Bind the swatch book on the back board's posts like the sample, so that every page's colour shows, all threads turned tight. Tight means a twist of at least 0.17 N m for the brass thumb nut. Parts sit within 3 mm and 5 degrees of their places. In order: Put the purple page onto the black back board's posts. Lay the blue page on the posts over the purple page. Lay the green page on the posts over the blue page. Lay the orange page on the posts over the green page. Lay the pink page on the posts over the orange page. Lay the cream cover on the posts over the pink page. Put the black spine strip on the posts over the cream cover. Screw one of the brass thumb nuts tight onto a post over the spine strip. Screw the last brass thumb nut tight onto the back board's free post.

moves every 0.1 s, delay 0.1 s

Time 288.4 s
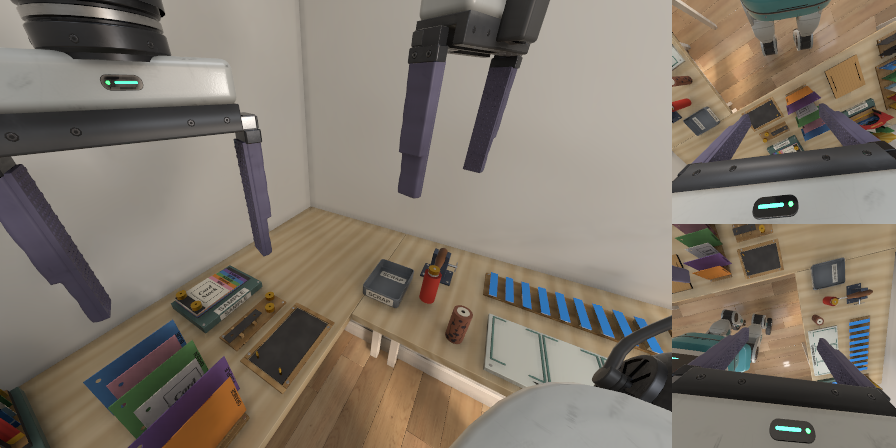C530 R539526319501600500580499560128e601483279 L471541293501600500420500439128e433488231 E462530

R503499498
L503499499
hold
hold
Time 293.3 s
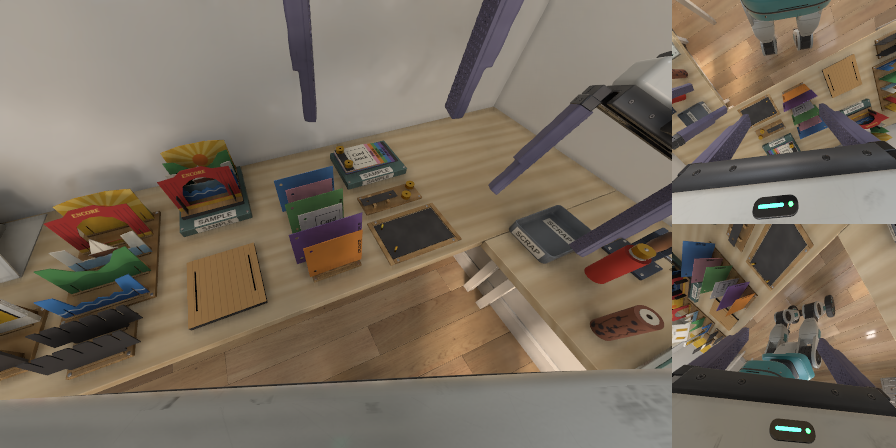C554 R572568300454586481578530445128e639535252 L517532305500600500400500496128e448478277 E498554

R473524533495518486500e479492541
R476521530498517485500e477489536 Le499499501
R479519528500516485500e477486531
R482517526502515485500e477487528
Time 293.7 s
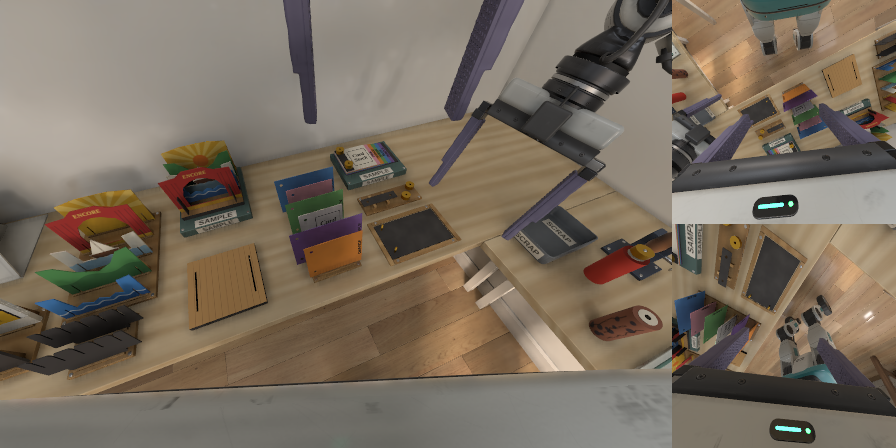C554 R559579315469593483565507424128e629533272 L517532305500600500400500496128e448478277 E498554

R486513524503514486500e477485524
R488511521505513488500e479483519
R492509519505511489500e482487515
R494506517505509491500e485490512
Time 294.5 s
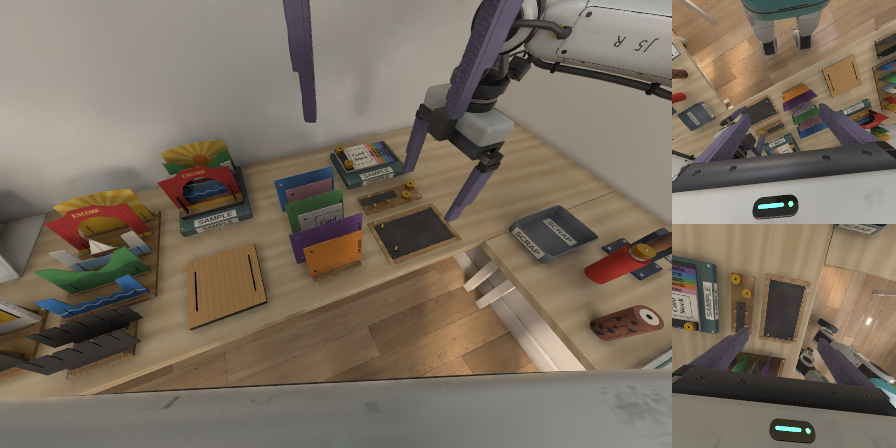C554 R551587331498600498537499407128e612521288 L517532305500600500400500496128e448478277 E498554

hold
hold
hold
R500501500500500500494 L499501500500500500460
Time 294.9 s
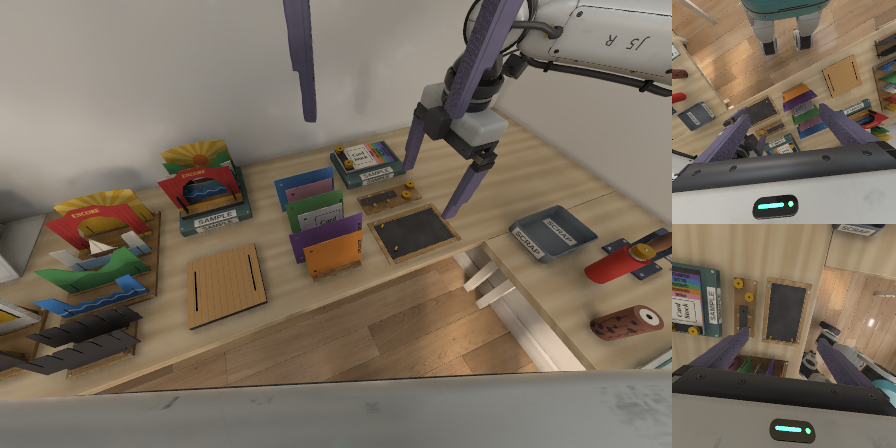C554 R550587332500600500535500407128e611520288 L517532305500600500400500496128e448478277 E498554

R500504500 L493503498499497499460
R500507500 L485506495498493498460
R500513500 L472512491496487497500
R500520500 L461517488495482495460
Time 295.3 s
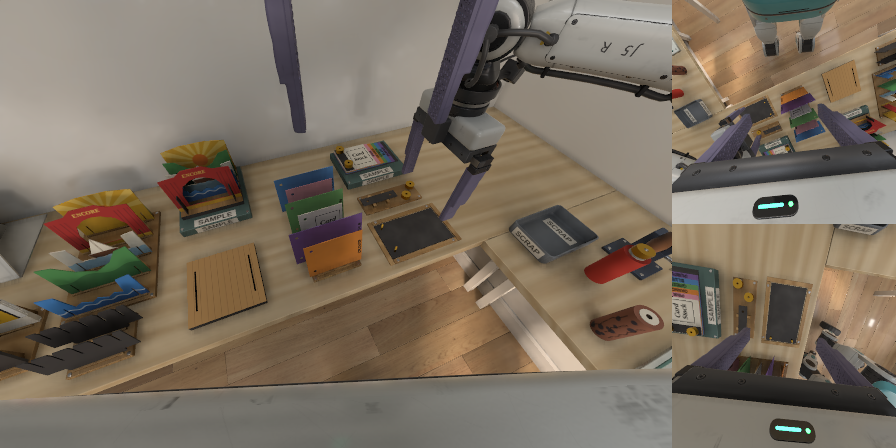C554 R550590332500600500535500407122e611521288 L512534303502600498401502489112e443478277 E498554

R499526500 L456521488493478494460e441506491
R499530500 L458524490492476493460e444510488
R500528500 L468526496492474493460
R500523500 L477528503492474494479
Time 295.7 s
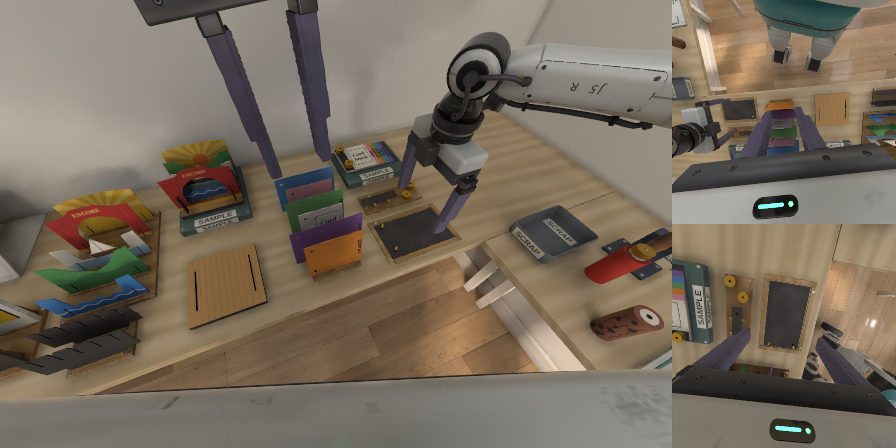C554 R551601332500600500536500407122e611526289 L494543299514599491411509455033e419481274 E498554

R500515501 L483529507492474494500
R500509500 L485530509493474493500
R500504500 L486530510493474493500e474516492
R500501500 L486530510493474493500e476515491
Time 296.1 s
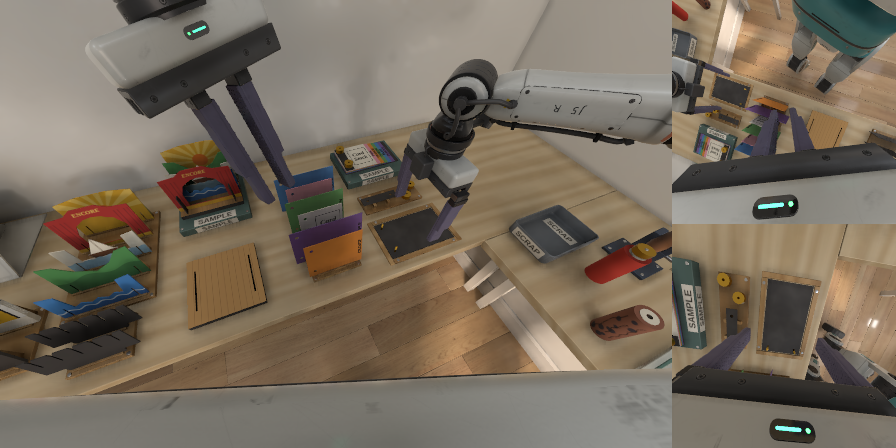C554 R550607332500600500536500407122e611529290 L486557302529595488437510423022e404489271 E498554

L486529510493474493500e476517491
L485529511493474493500e477518490
L485529511493474493500
L486530511493474493500
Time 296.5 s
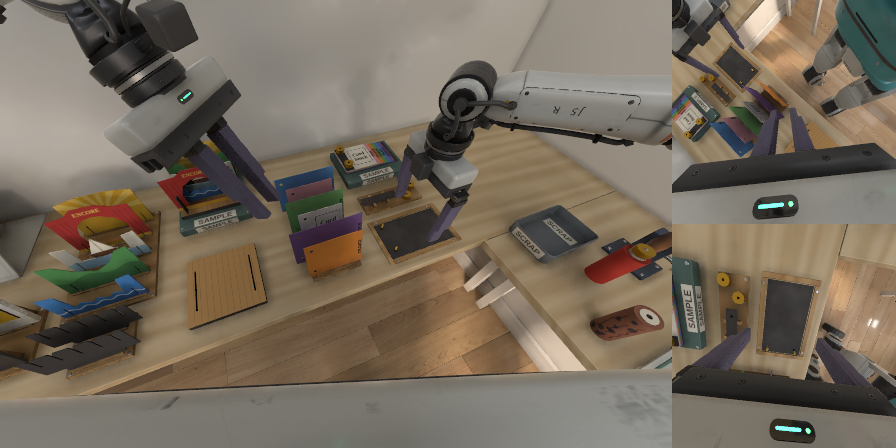C554 R550607332500600500535500407122e611529290 L480570307543590492474504404022e393497267 E498554

L487530511493474493500
L490531512493475494500e482526493
L499534511493475494500e487528499
L509535509494477494500e494524505
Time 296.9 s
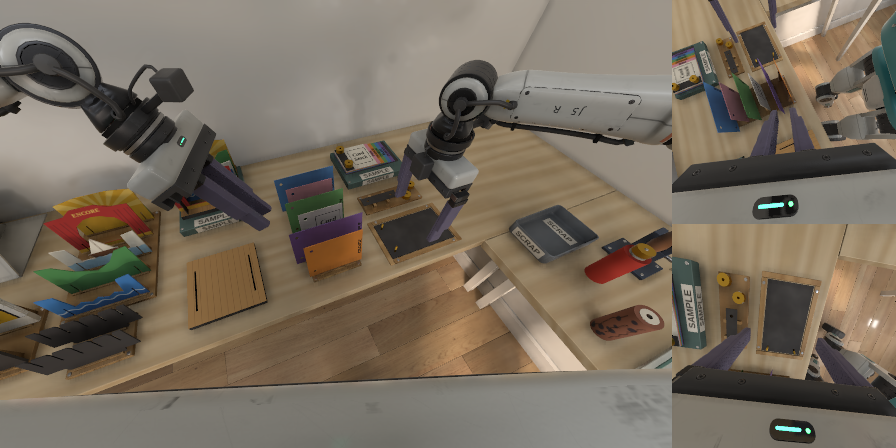C554 R550607333500600500536500407122e611529290 L475584312554584502513494401022e384507263 E498554

L513527506496483495500e499517507
L511517504497489497500e502509507
L506508502
R500500500 L502502500500499500500
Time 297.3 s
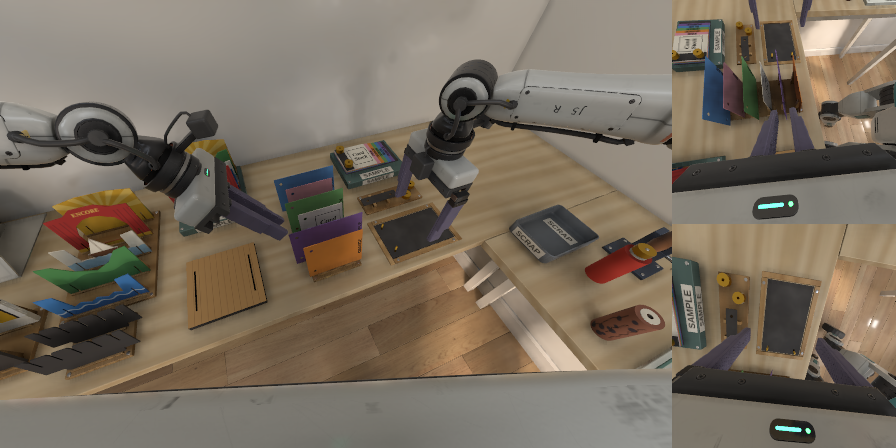C554 R550607333500600500535500407122e611529290 L480594314558581509535486407022e383515266 E498554

hold
hold
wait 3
L503504501
L507509502
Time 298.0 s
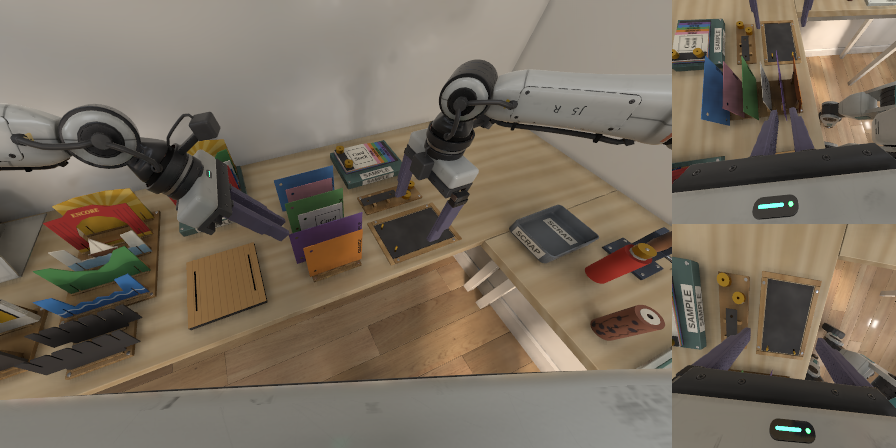C554 R550607333500600500536500407122e611529290 L480594314558581509535486407022e384515266 E498554

L512514502
L514517502
L512515502
L508510502
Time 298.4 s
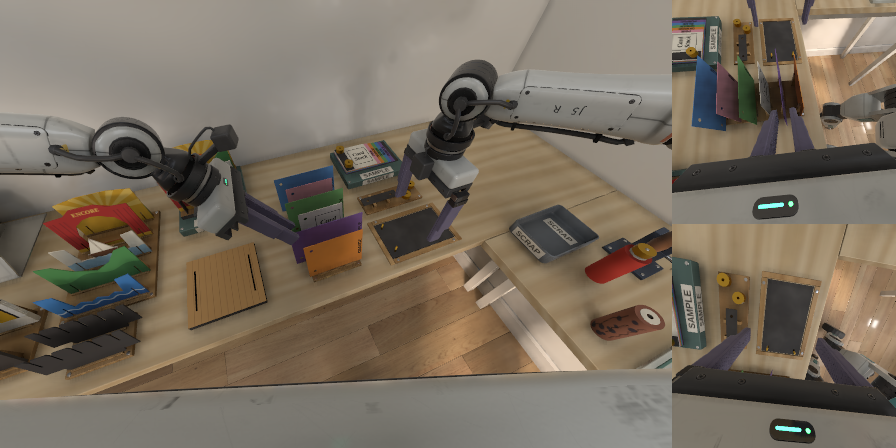C554 R550607333500600500535500407122e611529290 L485600315558581509535486407022e388516272 E498554

L504505501
hold
L500500500
L500500500500500500478
hold
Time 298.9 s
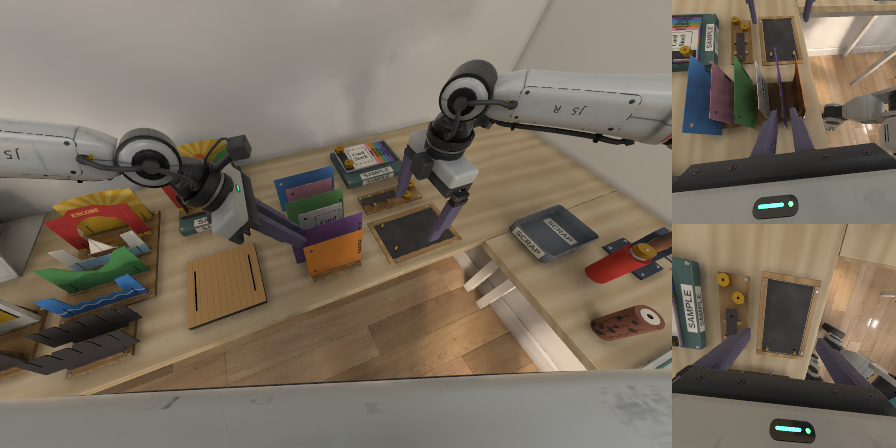C554 R550607333500600500536500407122e611529290 L487603315558581509535486407022e390516274 E498554

hold
hold
hold
hold
R500500500501500500500 L500499500
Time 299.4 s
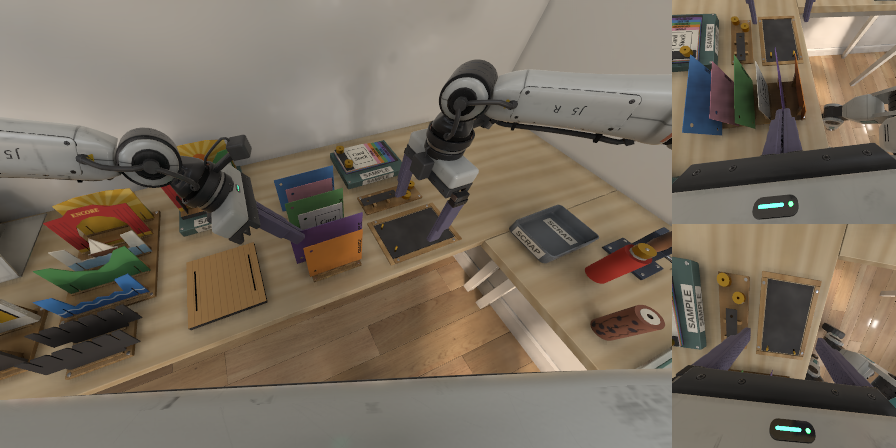C554 R550607333500600500536500407122e611529290 L487603315558581509535486407001e390516274 E498554

R499498501502500500500 L500493501
R497495502503499501500 L500485502
R495491502505499503500 L500473505499499499500
R493488503508499504500 L501463507497499499500
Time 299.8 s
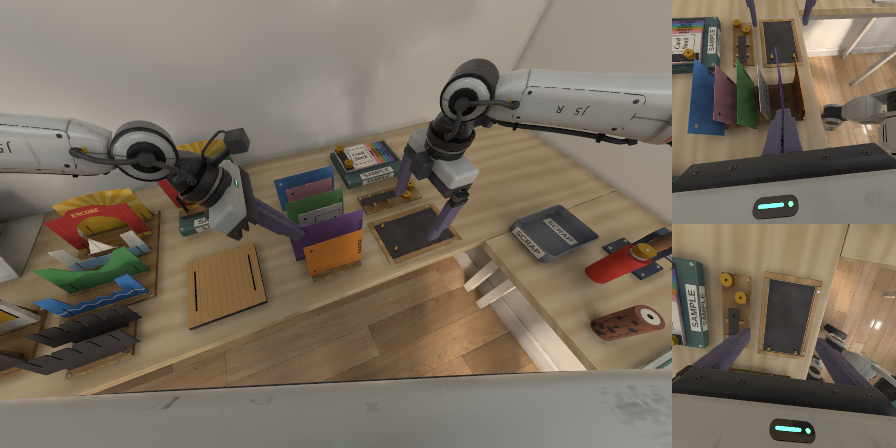C554 R550606333499600503536503407122e611529289 L487599316558581509535486407001e389515273 E498554

R490484505510498505500e509491492 L503455510495499498500
R488482506512497506500 L504454513493499497500
R488481506512497506500 L504463516489498495500
R489480506512498506500 L504476518486497493500
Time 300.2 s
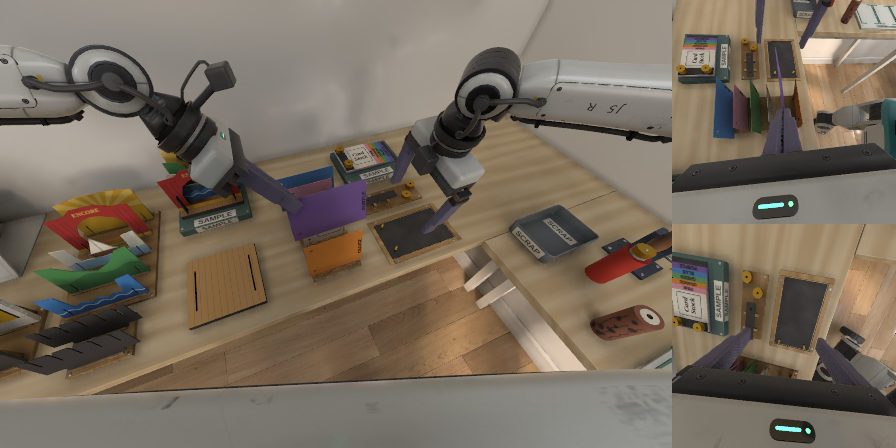C554 R546600335492598518538519410122e616526286 L488581320560580505536478409001e389512272 E498554

R488480506512498506500 L503489519485497492500
R488481506512497506500 L502498519484497492500
R489481507512497506500 L502502519484496492500e515514518
R489481507513498506500 L503503519485496493500
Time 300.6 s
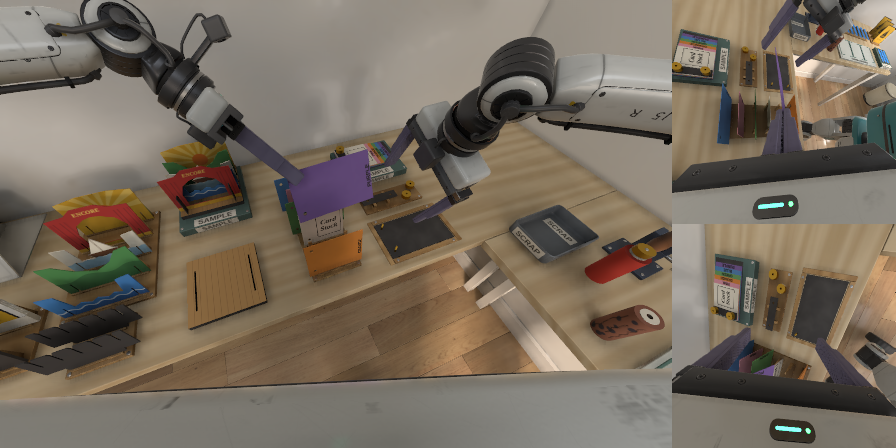C554 R541591338482592535539539417122e620525282 L489574328568572490536454419001e394516279 E498554

R489483508513498506500 L507503520485496493500
R489485510512498506500 L515503521486497493500
R491488511510498505500 L529504521490498495500
R493492510509498504500 L542505520494498497500
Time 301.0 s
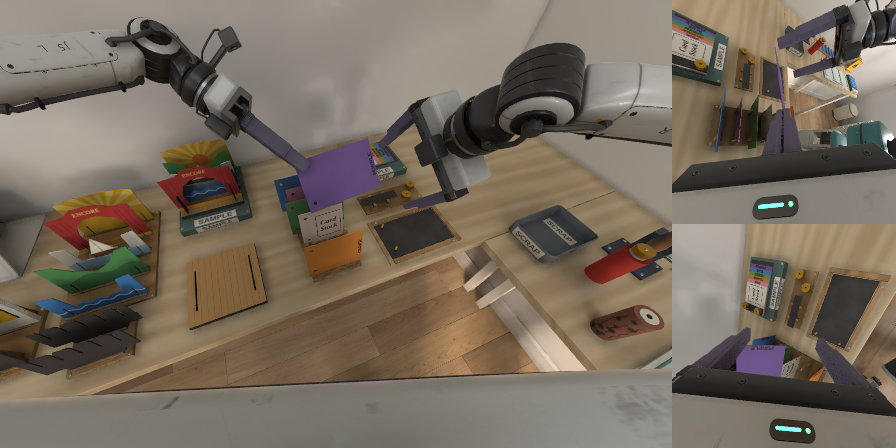C554 R536583341473582551537558427122e623526278 L493576337577560478533433434001e404524288 E498554

R495495508507498503500 L545505518496498499500
R497497505504499502500 L541504516497498499500
L531503512498499499500
L519502507499499499500
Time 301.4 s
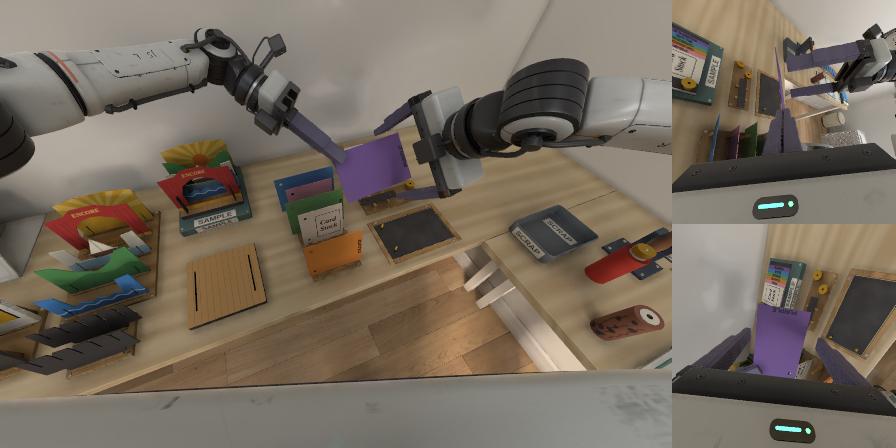C554 R533581345468575559536567435122e624527277 L511578345579556474532427440001e422530297 E498554

R500500500 L508501503
L502500501
hold
hold
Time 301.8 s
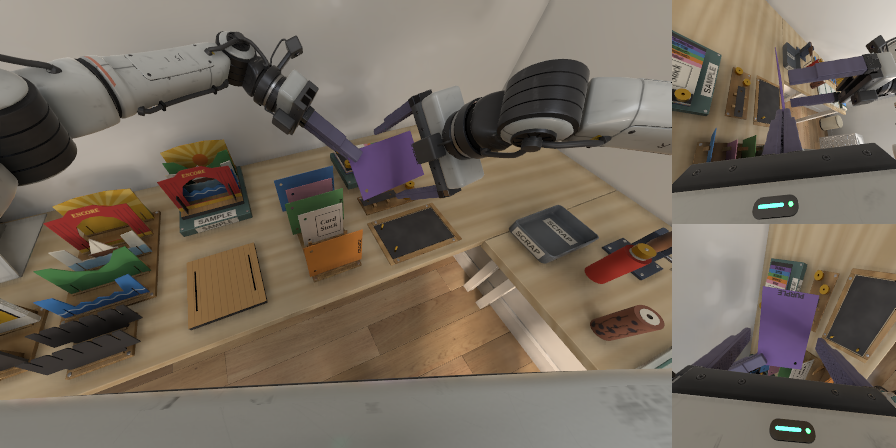C554 R533580345468574559536567435122e624528277 L517578346580555474532426441001e428531298 E498554

hold
R498504503
R496508506
R496510507
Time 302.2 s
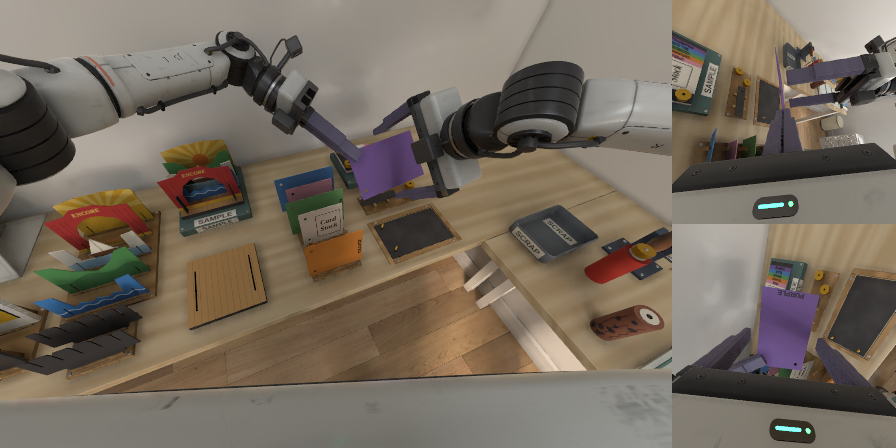C554 R533582346468574559536567435122e624528278 L516578346580555474532426441001e428531298 E498554

R496509506
hold
R499501501
R500500500
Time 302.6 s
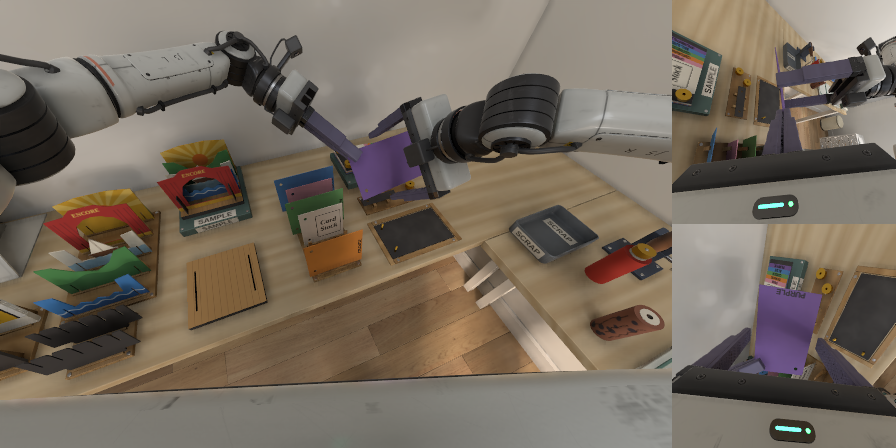C554 R531585348468574559536567435122e622529280 L516578346580555474532426441001e428531298 E498554

R500500500500500500474
hold
hold
hold
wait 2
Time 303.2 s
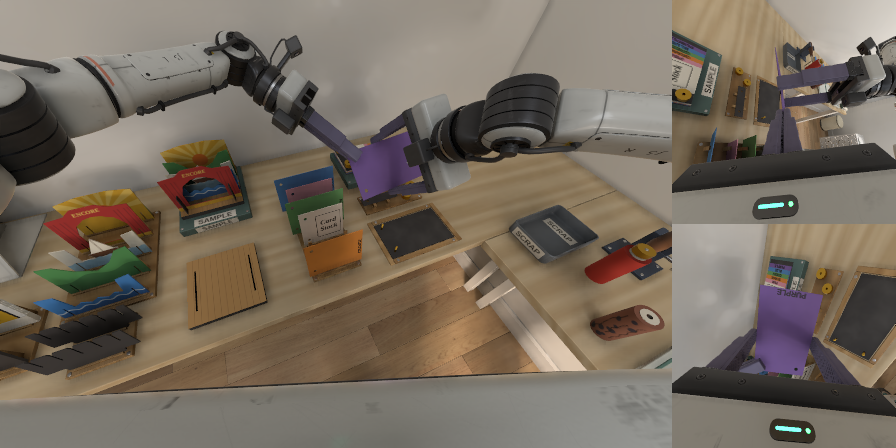C554 R531585348468574559536567435100e622529280 L516578346580555474532426441001e428531298 E498554

hold
hold
L500500501500500500521
hold
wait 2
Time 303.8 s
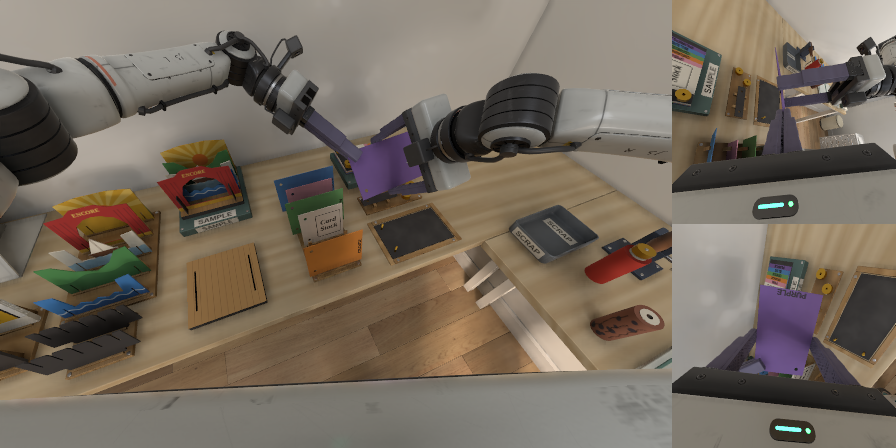C554 R531585348468574559536567435100e622529280 L516578346579555474532426441001e428531298 E498554

hold
hold
hold
hold
R502502499499501500500 L496498500
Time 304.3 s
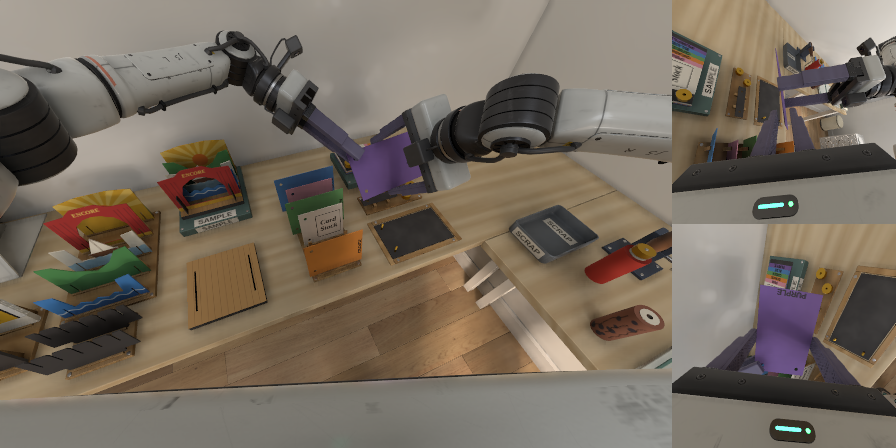C554 R531585348468574559536567435100e622529280 L516578347580555474532426441022e428531298 E498554

R504505498497501499500 L490494502
R507510495493501496500 L479494505503501502500
R511516493490502494500 L465498506509502504500e480487494
R514521490487503492500 L456504505513503506500e470484488
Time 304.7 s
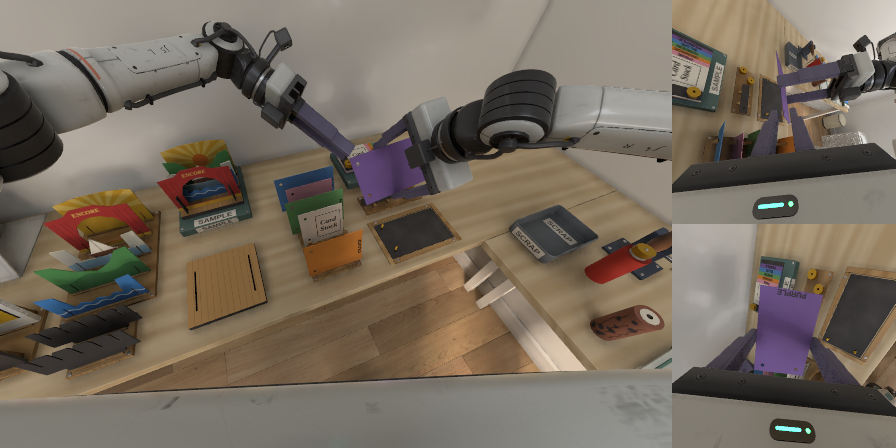C554 R534588346472580553537560429100e621529280 L510576348578557475533429438022e426530298 E498554

R516524488485504491500 L455510503516503507500
R517524488485504491500e490494509 L457513503517504508500
R517523488485503492500 L457514503516504508500
R517523487485503492500 L457514503516504508500
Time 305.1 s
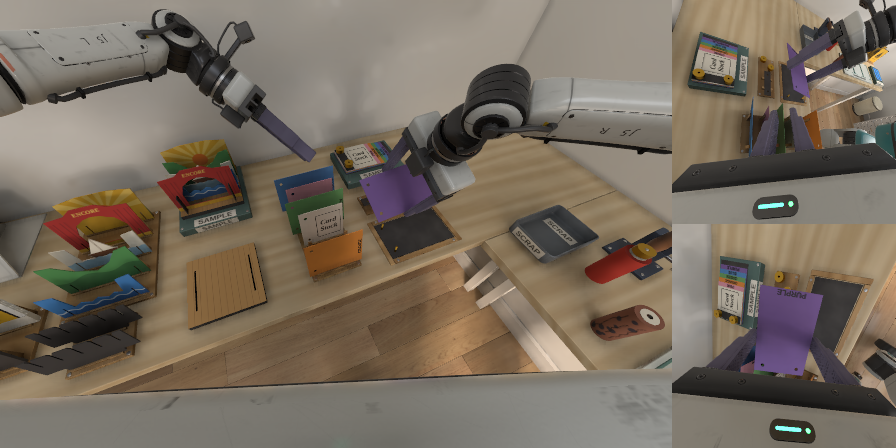C554 R541598341485592535539538416100e618527284 L490581350570570488536450421022e412524292 E498554

R517524487485504491500 L457514503517504508500
R517523488485504491500 L459515503517503508500
R517522488485503491500 L463517503516503508500
R514522489488502493500 L475518503512503506500e485498487
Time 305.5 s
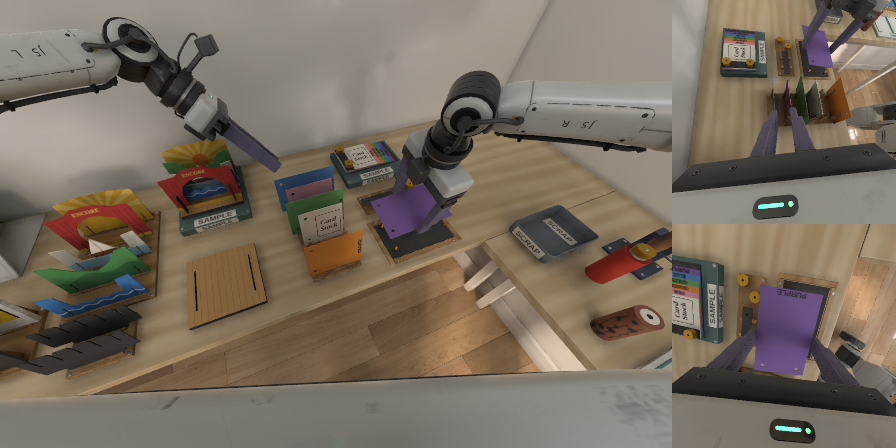C554 R549608336499599513537513408100e613528288 L472587351561579504536476410022e398522283 E498554

R509523493492502495500 L492518503506502503500
R504519497496501498500 L502513502502501502500
R502512499 L503506501
R500505500 L501501500
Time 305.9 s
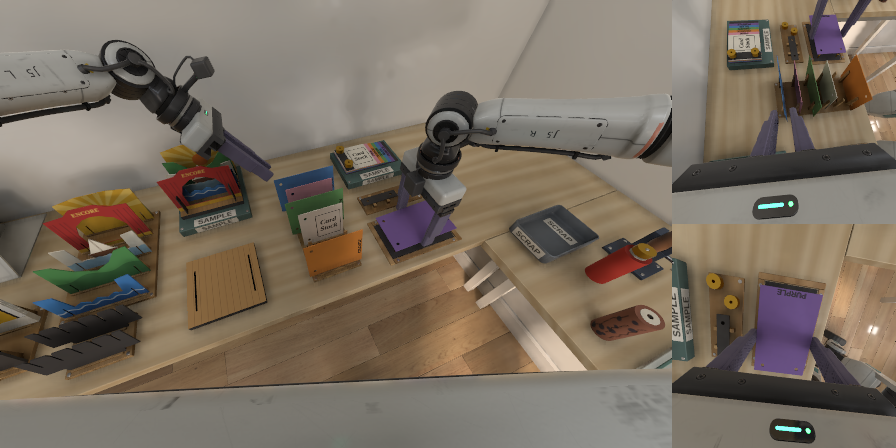C554 R552617333505600502536500407100e609532291 L468594352557581509535486407022e395522281 E498554

R500502500
hold
hold
hold
R499502500 L503504500
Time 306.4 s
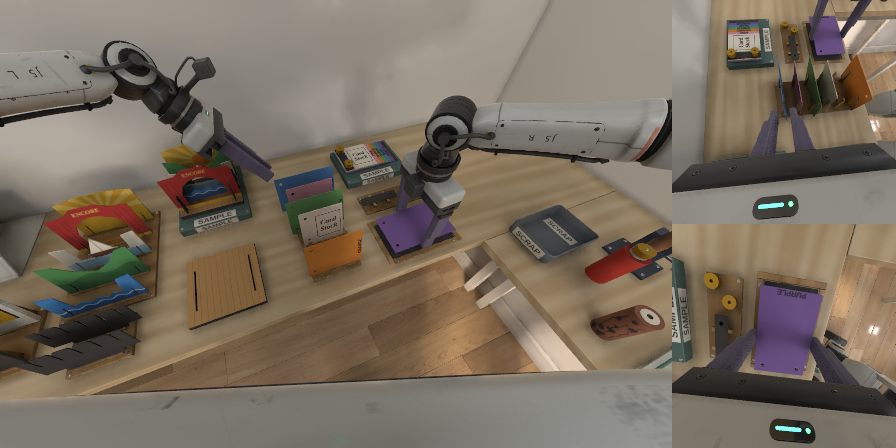C554 R552618333505600502536500407100e609533291 L468594352557581509535486407022e395522281 E498554

R499506500 L507509501
R500508500 L511515502
R500508500 L513518503
R500508500 L511517502
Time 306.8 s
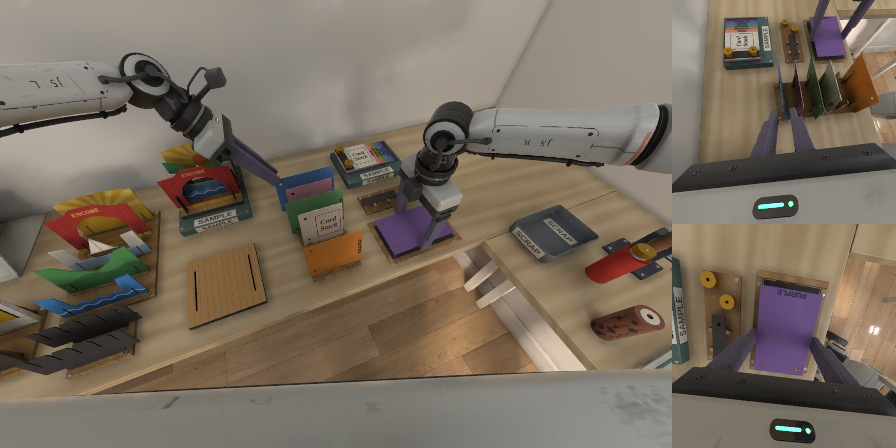C554 R552621333505600502536500407100e609534291 L471599353557581509535486407022e397524283 E498554

R500508500 L508511502
R500506500 L504506501
R500504500
hold
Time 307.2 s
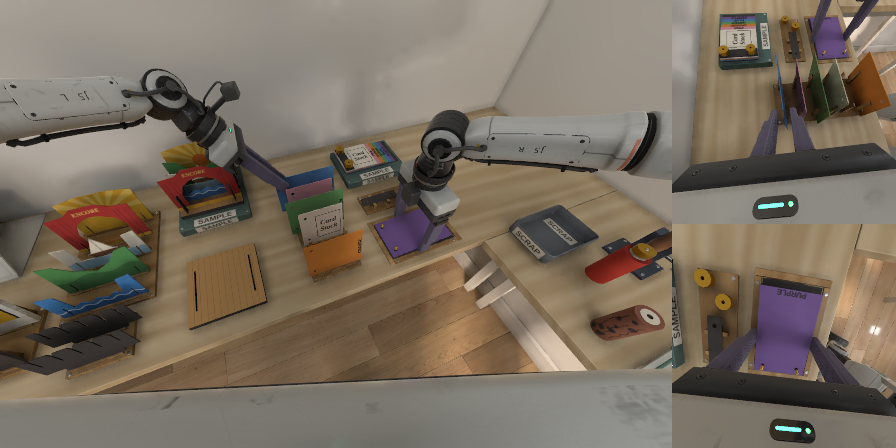C554 R552624333505600502536500407100e608535292 L474603353557581509535486407022e399526285 E498554

hold
hold
R500501500500500500522 L500500500500500500478
hold
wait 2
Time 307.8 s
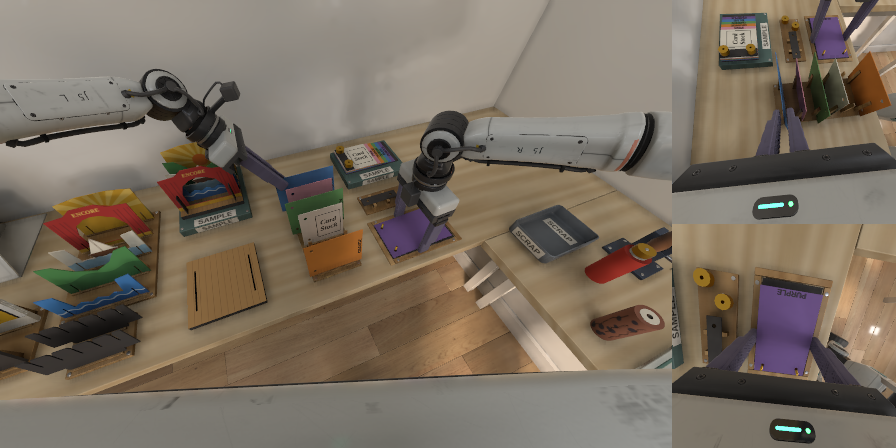C554 R552624333505600502536500407100e608535292 L474603353557581509535486407003e399527285 E498554

L500500500
hold
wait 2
R500497500501500500500 L500495501
R500492500502500501500 L499488502
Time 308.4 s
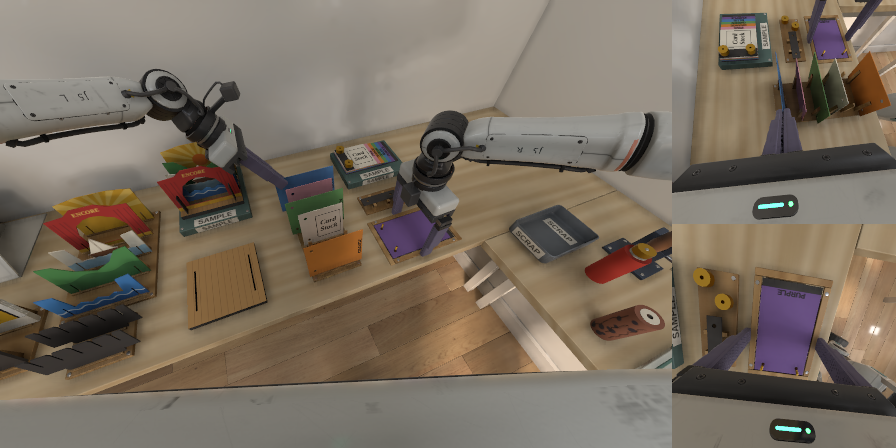C554 R552624333505600502536500407121e608535292 L474603353557581509535486407001e399527285 E498554

R498483502505499503500 L500476504500499499500
R494473504509498505500 L501462507498499498500
R491466505511498506500 L504453508495499498500
R487464506512497507500e514485488 L508449508492498497500e517482508
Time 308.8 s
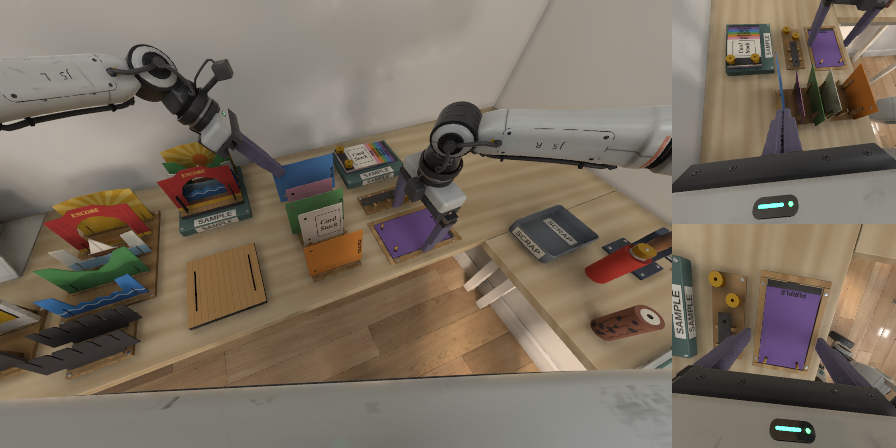C554 R551617334501600510537509408122e612532289 L474593355559581508535484408001e400523285 E498554

R485464507513497507500 L512458500489498495500e517487509
R484465507514497507500 L517475488485497493500e512496507
R484466507514497508500 L520491480483497492500
R484466507513497508500 L521499476483496492500
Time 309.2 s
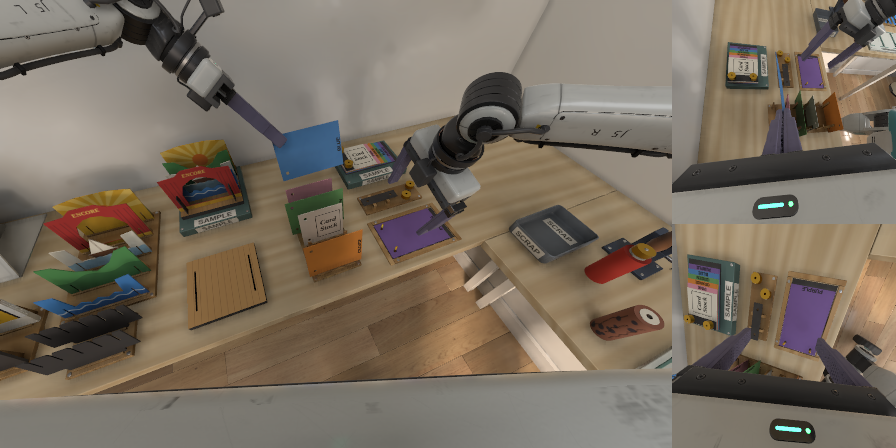C554 R544601337490595530539531413122e618527284 L479575355564577497537466413001e406518288 E498554

R484467508513497508500 L522502474483496492500
R485470509513496508500 L522502473483497492500
R487476511513497507500 L528503481485497492500
R488482512512497507500 L540504493487497493500
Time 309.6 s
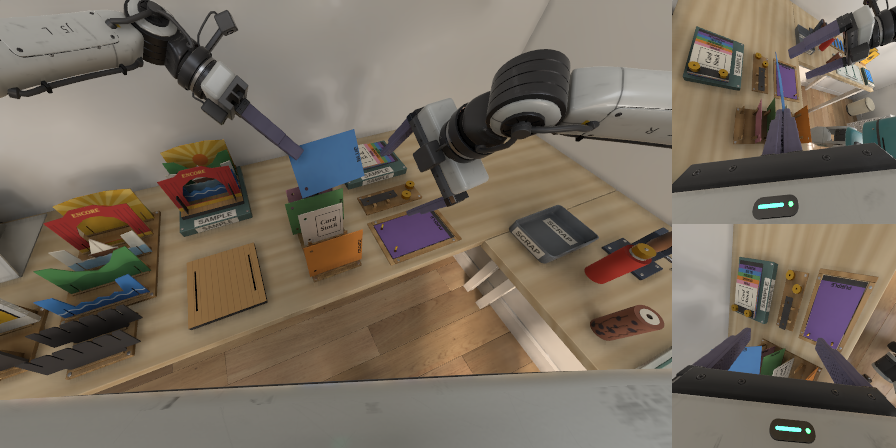C554 R537587340477585547538553424122e622525279 L489575343573566482535441428001e406522289 E498554

R491488511509497506500 L548505504490498495500
R495494508506498504500 L549505512494499497500
R497497504504499502500 L541505513496499498500e541508515
R499499502 L528503510
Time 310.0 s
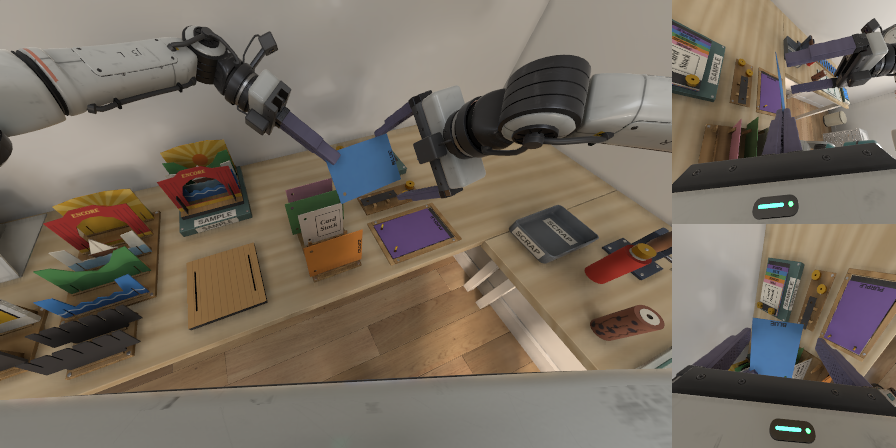C554 R533581345468575558536566434122e624527277 L508577344579556475532428439001e419529296 E498554

L515502506499499499500
hold
hold
hold
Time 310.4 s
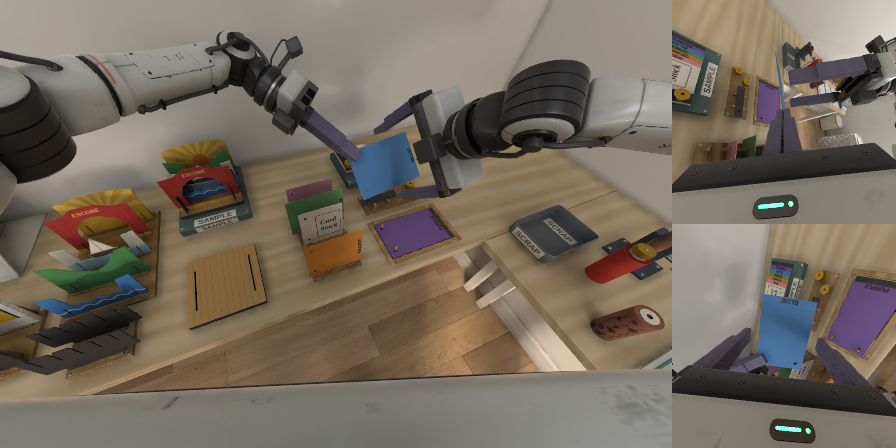C554 R533580345468574559536567435122e624527277 L517578346580554473532425442001e428530298 E498554

L500499500
hold
L500500500
hold
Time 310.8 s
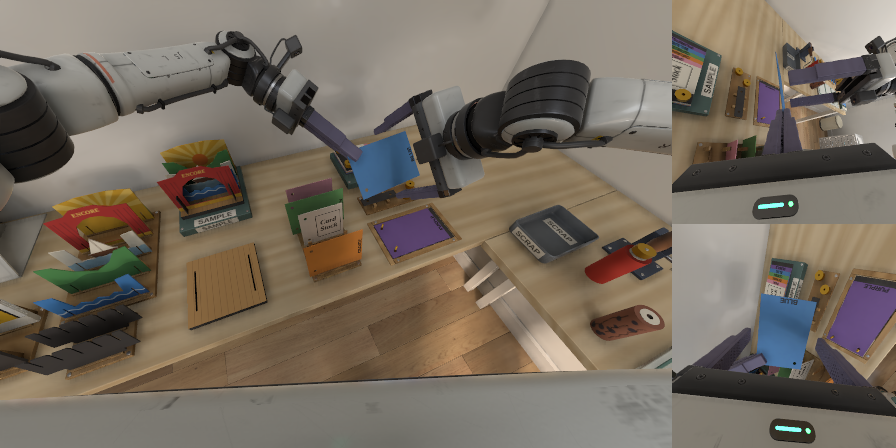C554 R533580345468574559536567435122e624527277 L516578346580554474532425441001e428530298 E498554

hold
R498504503
R496507506
R495509507
R496508507
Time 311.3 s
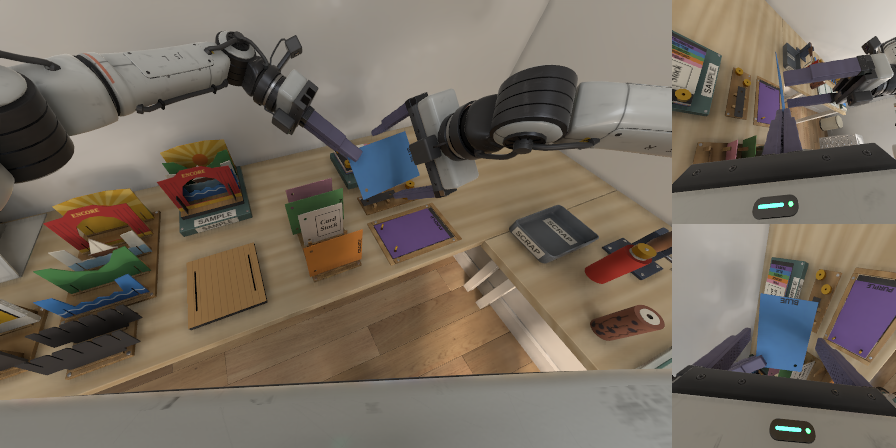C554 R532582347468574559536567435122e623528278 L516578346580555474532425442001e428530298 E498554

R498505504
hold
R500500500
R500500500500500500475
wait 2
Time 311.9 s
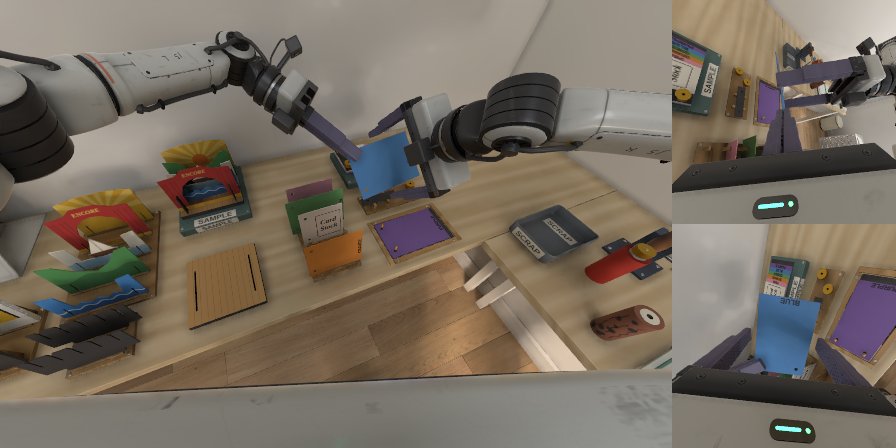C554 R531584348468574559536567435122e622529280 L516578346580554474532425441001e428530298 E498554

hold
hold
hold
hold
R500500500499500500497
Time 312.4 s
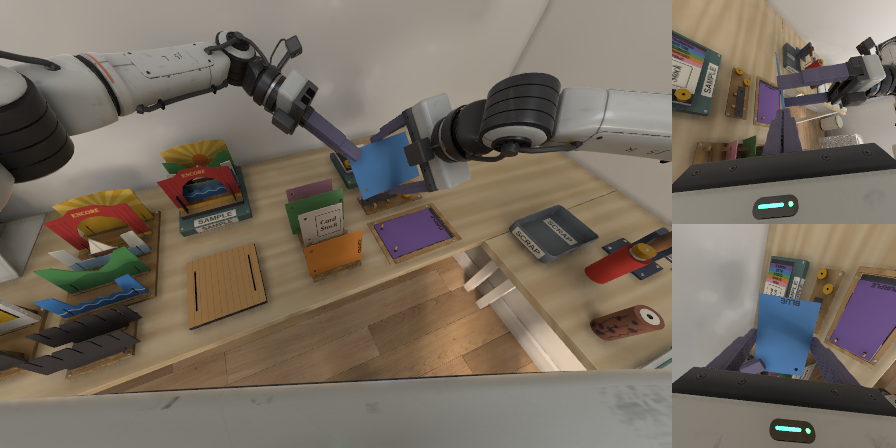C554 R531584348468574559536567435100e622529280 L516578346580554474532425442001e428530298 E498554

hold
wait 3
L500500500501500500521
hold
hold
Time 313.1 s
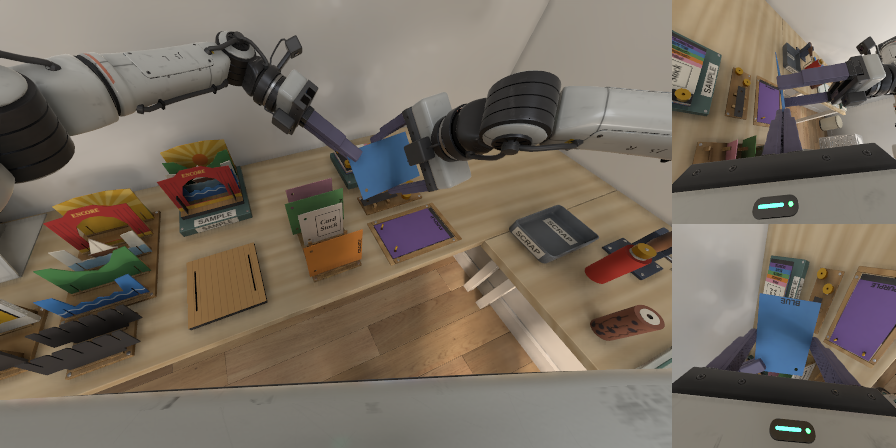C554 R531584348468574558536567435100e622529280 L516578346580555474532425441001e428530298 E498554

hold
R500500500
hold
R501501499500501499500 L496498501
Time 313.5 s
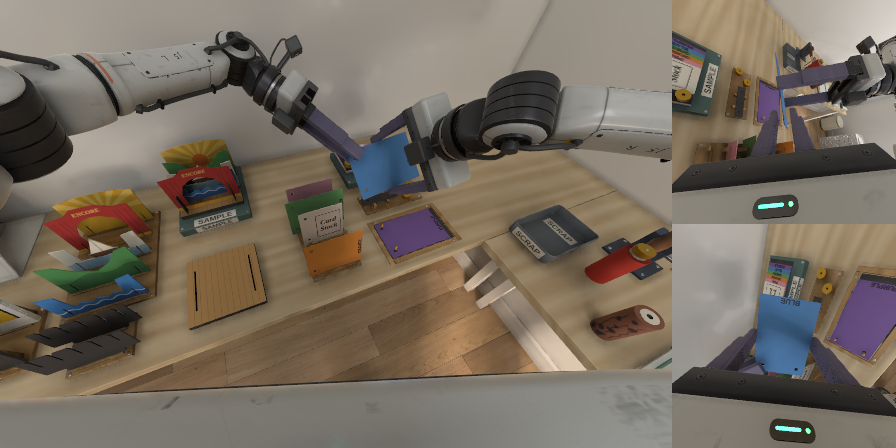C554 R531584348468575558536567435100e622529280 L516578346580555474532426441022e428530298 E498554

R503505498498501498500 L490494503
R507511495494501496500e498494502 L480494501503501502500
R512517492489502494500 L469499497509502505500
R514521490486503493500 L462504492513503506500
